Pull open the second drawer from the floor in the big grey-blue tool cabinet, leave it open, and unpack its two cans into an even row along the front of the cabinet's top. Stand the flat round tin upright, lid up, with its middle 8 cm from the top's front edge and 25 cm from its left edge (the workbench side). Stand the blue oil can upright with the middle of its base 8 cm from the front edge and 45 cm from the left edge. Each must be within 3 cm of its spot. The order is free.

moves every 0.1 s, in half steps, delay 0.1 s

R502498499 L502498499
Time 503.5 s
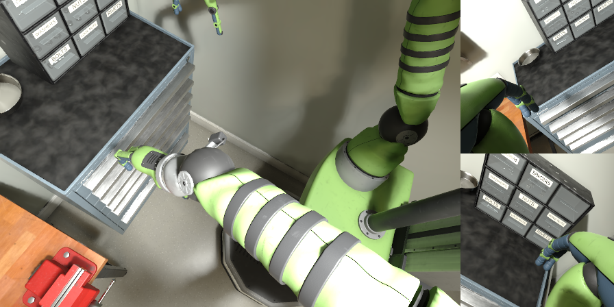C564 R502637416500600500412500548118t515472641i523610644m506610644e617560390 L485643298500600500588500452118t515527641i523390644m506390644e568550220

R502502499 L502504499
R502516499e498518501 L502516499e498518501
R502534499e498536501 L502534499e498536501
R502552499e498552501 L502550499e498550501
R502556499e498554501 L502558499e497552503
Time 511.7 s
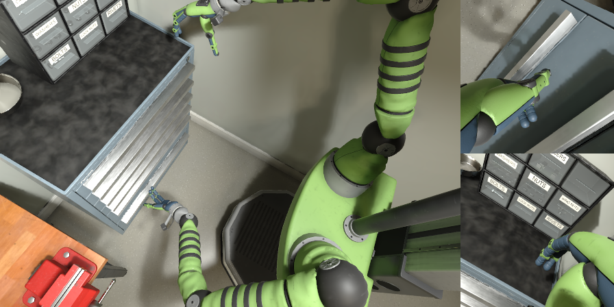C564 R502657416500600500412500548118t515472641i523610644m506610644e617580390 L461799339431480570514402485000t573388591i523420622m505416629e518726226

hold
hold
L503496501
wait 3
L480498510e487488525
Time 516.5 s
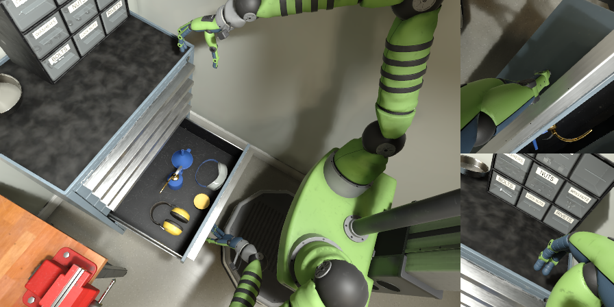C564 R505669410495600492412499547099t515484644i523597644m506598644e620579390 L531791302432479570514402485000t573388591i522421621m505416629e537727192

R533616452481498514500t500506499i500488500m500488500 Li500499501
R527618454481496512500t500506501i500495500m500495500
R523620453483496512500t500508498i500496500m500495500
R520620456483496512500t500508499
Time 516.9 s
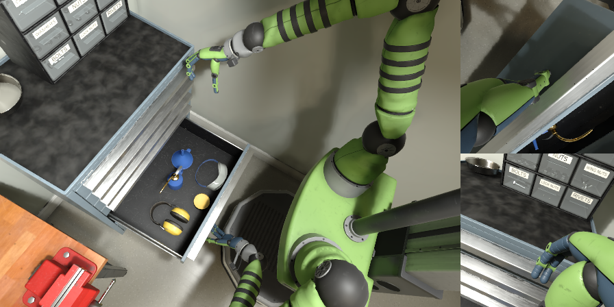C564 R511690401487597480411497546078t515491645i523584644m506584644e617580390 L531791302432480570514402485000t573388591i523420622m505416629e537727192

R516620457485498513500t500498499i500499500m500499500
R511622461487498512500t500504501i500494499m500497499e400546477
R507624462489498512500t500503501i500499500m500499500e396560483
R503624463490496509500t500506502i500498500m500498500e398574495
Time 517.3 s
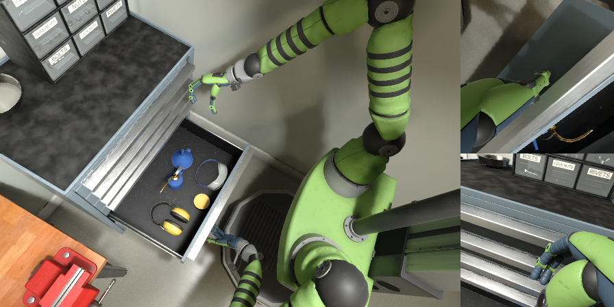C564 R513712393480593471411495544069t515497644i523580644m506581643e602586386 L531791302432480570514402485000t573388591i523420622m505416629e537727192

R498624467492496509500t500501500i500503501m500501501
R492624469492496509500i500502500m500501500 Li499500499
R488624470494498508500
R487624471494498508500
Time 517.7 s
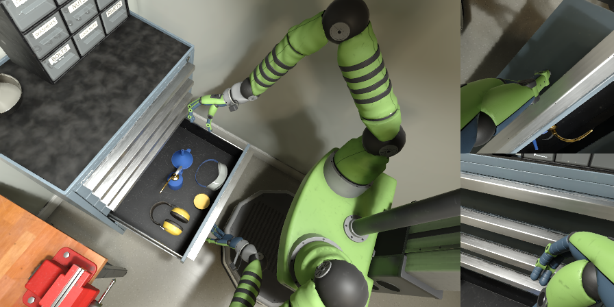C564 R512735386476590465410492542065t515500645i523581644m506581644e585601386 L531791302432480570514402485000t573388591i522420622m505416629e537727192

R485624473496498508500e423616501 L502498499
R485626473496496508500e429622499
R483624474498496507500
R483624474496496508500 Li501501500
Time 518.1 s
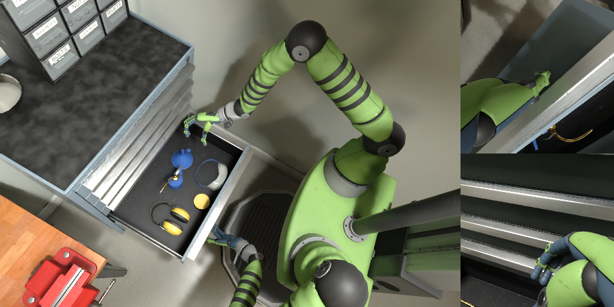C564 R509758381473588462409490541066t515500645i523581644m506581644e570621387 L531791301432480570514402485000t573388591i522420621m505416629e537727192

R480624475
R476624476497498505500e466630498
R470618478497498505500e472626490
R467610481e479618486
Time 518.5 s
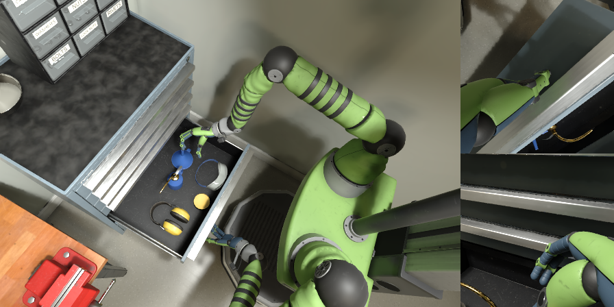C564 R505780376471586459409488539066t515500645i523581644m506581644e562645388 L531791302432480570514402485000t573388591i523420621m505416629e537727192

R469588487e485600486
R472566492
R484536497
Li499500500
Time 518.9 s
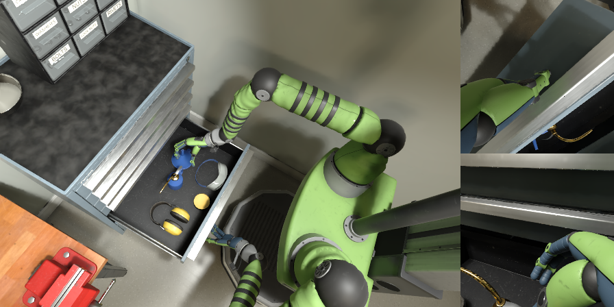C564 R499798373470586458409487539066t515500645i523581644m506581644e559663386 L531791301432480570514402485000t573388591i523421621m505416629e537726192

hold
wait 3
Li500499500
R501496502
hold
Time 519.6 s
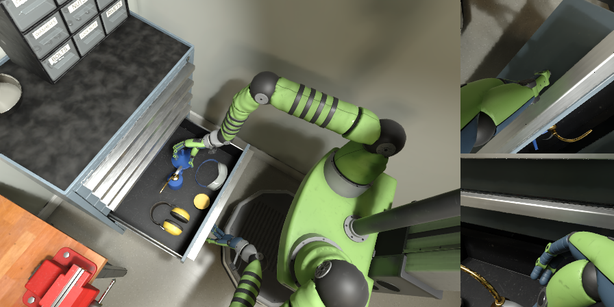C564 R498800373470586458409487539066t515500645i523581644m506581644e559665385 L531791301432480570514402485000t573388591i522420622m505416629e537726192

hold
R502498499
Li501500500
hold
R496504493
R486518483499498498500 Li500501500
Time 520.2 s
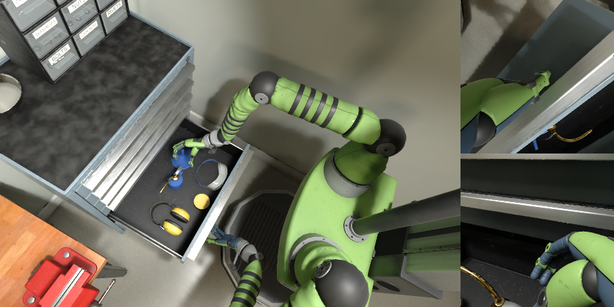C564 R498800373470586458409487539066t515500645i523581644m506581644e559665385 L531791301432480570514402485000t573388591i523420622m505416629e537726192

R476532470498496494500
R470542463498496492500
R469544462498496492500
R473542467498496494500 Li499500500
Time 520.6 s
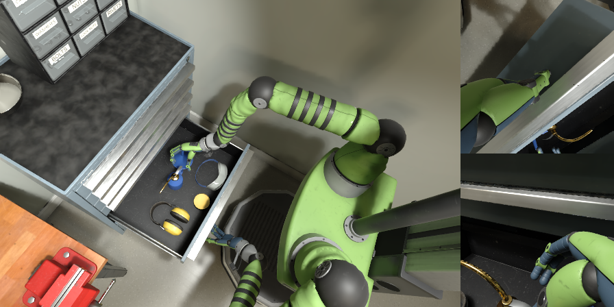C564 R495805369473586457408489537066t515500645i523581644m506581644e558670383 L531791301432480570514402485000t573388591i523420622m505416629e537726192

R478538471
R484538476499498498500
R487536479
R488534483499500498500
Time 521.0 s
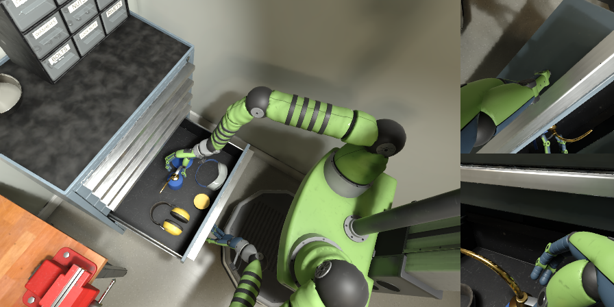C564 R490813363476586456407493535066t515500645i523581644m506581644e558678379 L531791301432480570514402485000t573388591i522420622m505416629e537726192

R491526486e502530485
Re498520488
hold
hold
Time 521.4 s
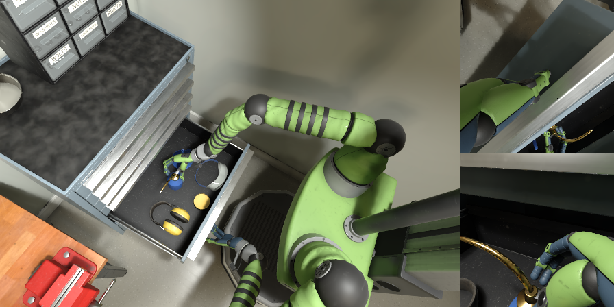C564 R488818360477587455407494535066t515500645i523581644m506581644e558684377 L531791301432480570514402485000t573388591i522420622m505416629e537727192

hold
Rt500502500i500497500m500497500
R502498499t500505500i500495500m500495500 Li501500500
Rt500505501i500495500m500495500
Rt500505501i500495500m500495500
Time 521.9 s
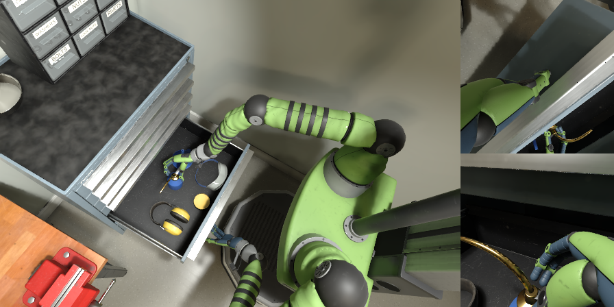C564 R488818360477587455407494535060t515503645i523579644m506578644e558684376 L531791301432480570514402485000t573388591i522420622m505416629e537727192

Rt500505500i500495500m500495500
Ri500495500m500495500
Rt499505500i500495500m500495500
Rt499505500i500495500m500495500 Li499500499
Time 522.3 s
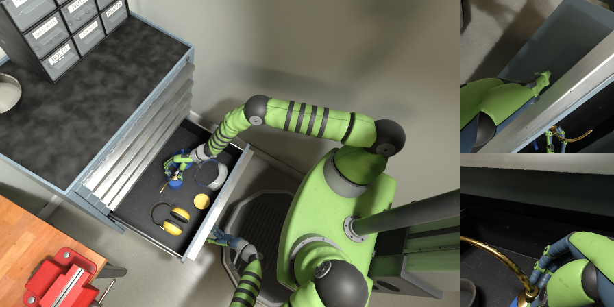C564 R488818360477587455407494535047t516510646i523572644m506572644e558684376 L531791301432480570514402485000t573388591i523420622m505416629e537727192

Rt500499500i500495500m500495500
Rt500501500i500499500m501500500
Rt500516501i499492497m500496498
Rt501533500i498483494m500492496
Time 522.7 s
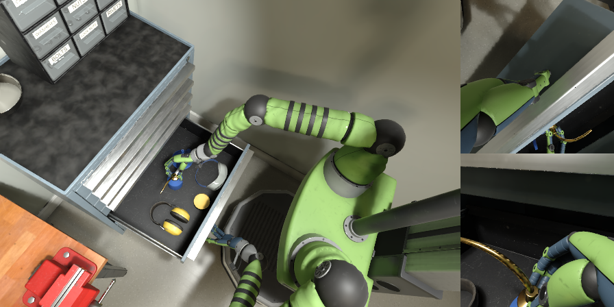C564 R488818360477587455407494535042t515511646i523568644m506568644e558684376 L531791301432480570514402485000t573388591i522420621m505416629e537727192

R503496501t502544497i497476491m499487495
R503482501
R504464499t504542497i497474491m500485495
R503446497t505540497m500484494 Li500500501
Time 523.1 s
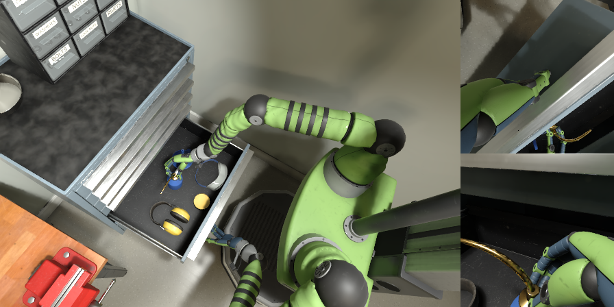C564 R489817360477587455407494535035t513518647i523568644m506569644e558683376 L531791301432480570514402485000t573388591i522420621m505416629e537727192

R507434496t506539496i497475491m500479492
R511420494
R515406493e491406499
R518400492e497398497
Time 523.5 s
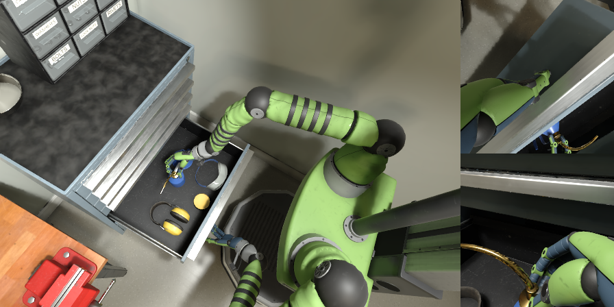C564 R490807359477587456407493536032t513520647i525565644m505570645e556672377 L531791301432480570514402485000t573388591i522420622m505416629e537727192

R518402492e501402496 Le499500503
R517414493e504418499 Li500500499
R513432494e504438499
R509462495t506539496i495476490m500479491e504464501
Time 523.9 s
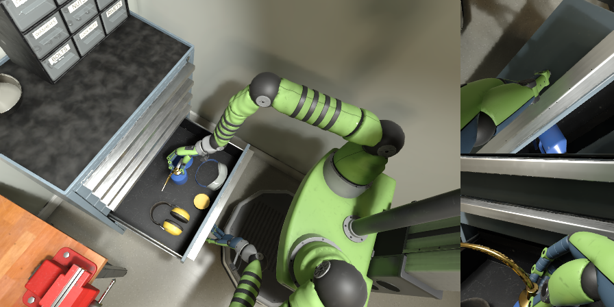C564 R492790358477587456407493536032t514520647i525565644m505570645e556654376 L531791301432480570514402485000t573388591i522420622m505416629e537727192

R504480499e503484501
Re501498502 Li501501500
hold
hold
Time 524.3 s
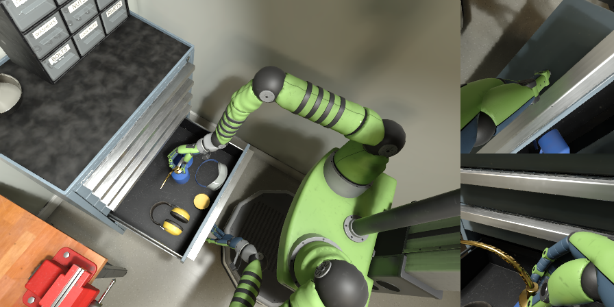C564 R493785357477587455407494536032t515520647i523565644m505569645e557650376 L531791301432480570514402485000t573388591i522420621m505416629e537727192

hold
Li499500500
R503482503 L500508500
R504458507500502500500 L499528503
